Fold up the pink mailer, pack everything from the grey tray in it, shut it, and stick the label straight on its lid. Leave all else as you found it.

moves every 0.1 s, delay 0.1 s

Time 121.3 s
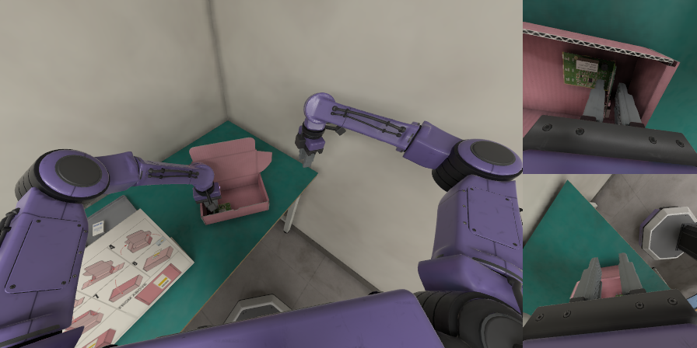C552 R535631361500600500526500404029e595571302 L445681342500600500404500473020e415566291 E491552

L495446498
L489443495e483460483
L476446491499500501500e475463478
L463450488
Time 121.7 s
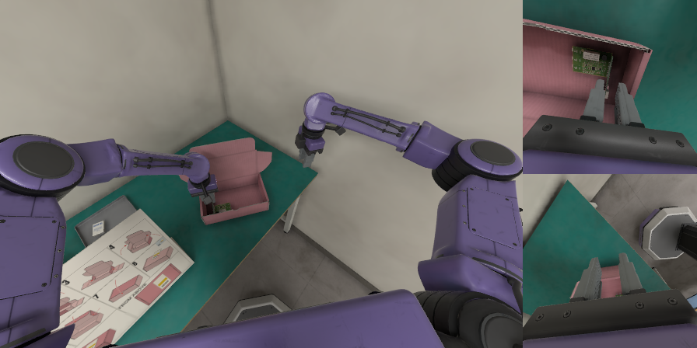C552 R535631361500600500526500404029e595571302 L444666341500600501404501473020e412555287 E491552

L454453486499499501500
L450455486499497500500
L450456489499495500500e466478465
L447458491498493500500
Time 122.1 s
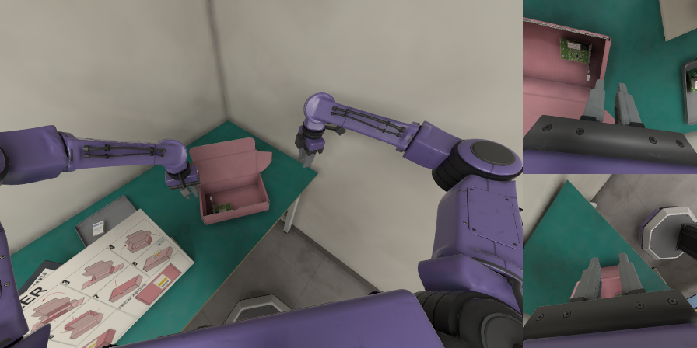C552 R536631361500600500526500404029e595571302 L431649337500600501404500472020e402543277 E491552

L443466495498490499500
L438476497498488499500
L435492497499488499500e474506479
L434504496499489500500e475513483
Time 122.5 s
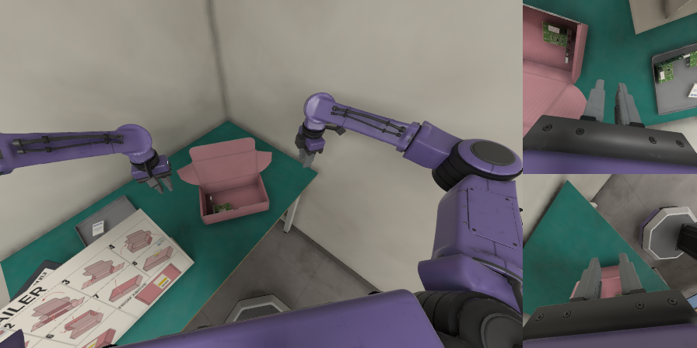C552 R535631361500600500526500404029e595571303 L412637335501600499407501463020e391539266 E491552

L435516494499492500500
L436522492500494500500
L438526490500496500500
L439528489
